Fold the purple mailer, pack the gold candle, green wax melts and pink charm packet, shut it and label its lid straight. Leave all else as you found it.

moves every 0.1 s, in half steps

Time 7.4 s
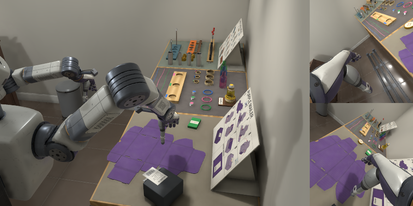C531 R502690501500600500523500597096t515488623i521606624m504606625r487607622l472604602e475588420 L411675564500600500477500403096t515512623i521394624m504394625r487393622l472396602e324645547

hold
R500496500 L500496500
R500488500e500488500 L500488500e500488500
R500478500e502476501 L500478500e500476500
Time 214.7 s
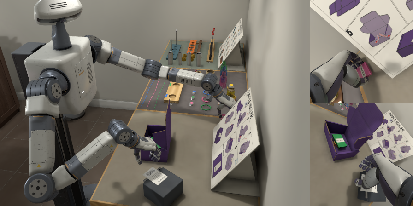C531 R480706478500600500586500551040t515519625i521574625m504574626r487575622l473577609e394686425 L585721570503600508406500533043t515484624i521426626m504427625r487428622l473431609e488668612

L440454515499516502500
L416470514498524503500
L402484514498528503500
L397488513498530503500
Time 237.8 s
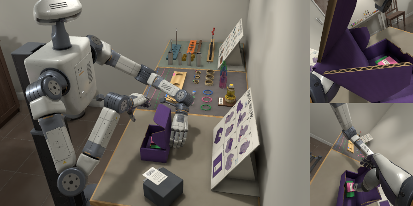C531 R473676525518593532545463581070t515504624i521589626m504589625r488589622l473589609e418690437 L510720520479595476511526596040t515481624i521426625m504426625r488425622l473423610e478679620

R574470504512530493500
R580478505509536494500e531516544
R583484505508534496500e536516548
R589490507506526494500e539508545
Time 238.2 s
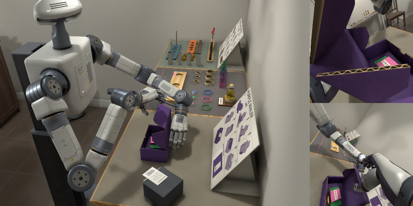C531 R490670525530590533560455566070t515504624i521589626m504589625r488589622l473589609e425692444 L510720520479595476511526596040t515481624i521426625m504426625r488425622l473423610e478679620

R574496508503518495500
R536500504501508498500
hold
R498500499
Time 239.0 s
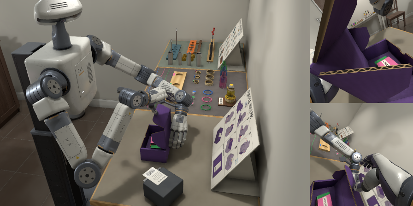C531 R499672527534588532564453561070t515504624i521589626m504589625r488589622l473589609e427694448 L510720520479595476511526596040t515481624i521426625m504426625r488425622l473423610e478679620

R477546502
R481550504
R486552503t499499500
R486554503t499498500
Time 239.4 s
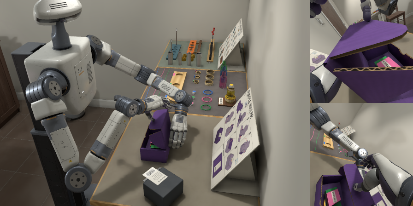C531 R495681527534588532564453561069t515505624i521589626m504589625r488589622l473589609e417698448 L509720520479595476511526596040t515481624i521426625m504426625r488425622l473423610e478679620

R478554504
R474552507
R472554506
R478560504498500503500r500499500
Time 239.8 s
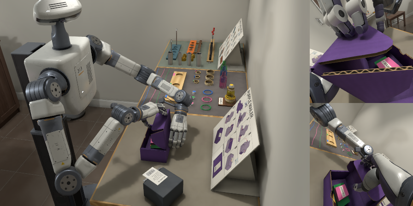C531 R489691528536587533563451560072t515504624i521589626m503592625r487595621l473590609e407701447 L509720520479595476511526596040t515481624i521426625m504426625r488425622l473423610e478679620

R484570506494500508500t500501500m501497500
R492566504492500512500r499489501
R495550504493502510500r499491501
R493540503496502507500r499494500
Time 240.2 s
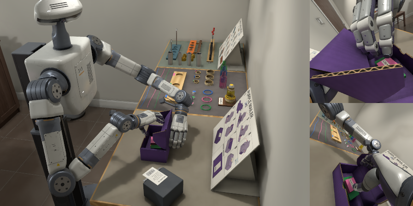C531 R487703529532590529566456562070t515504624i521589626m504589625r487589622l474590609e400703448 L510720520479595476511526596040t515481624i521426625m504426625r488425622l473423610e478679620

R491534503497500505500r500499500
R494524501497500505500r500502500l498502500
R500512500r500503500l497502500
hold
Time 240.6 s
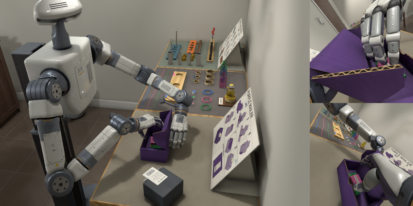C531 R485709529530591527567460562069t515505624i521589626m504589625r487589622l474591609e399703449 L510720520479595476511526596040t515481624i521426625m504426625r488425622l473423610e478679620

Rt501499500
hold
Rl497503499
hold
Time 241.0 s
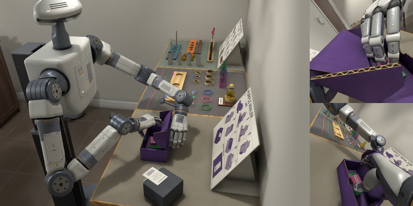C531 R485709530530591527567460562069t515505624i521589626m504589625r487589622l473590609e399703449 L509720520479595476511526596040t515481624i521426625m504426625r488425622l473423610e478679619

R494492501
R484482502l498503499
R471474497498494503500l498504499
R461468491494486506500 Lt501499500
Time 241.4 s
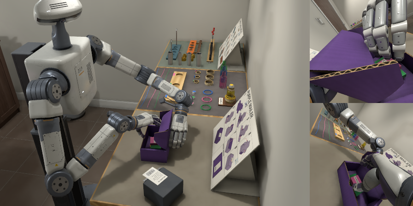C531 R482705530529592527566460563070t515504624i521589626m504589625r487589622l472592608e398703448 L510720520479595476511527596040t515481624i521426625m504426625r488425622l473423610e478679619

R454464482492478509500
R452458478493474507500
R464448474501470503500l501499500e518458445
R478438468509468497500l502498501 Lt500501500
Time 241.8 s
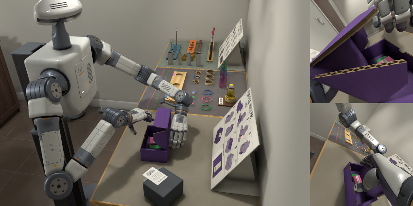C531 R473698526521594527557466574070t515504624i521589626m504589625r487589622l470594607e402695437 L509720520479595476511526596039t516480624i521426625m504426625r488425622l473423610e478679620

R489432466517468492500l502498501
R496432466521468490500l501498501
R511442466523468491500
R525458462522470493500e510480485
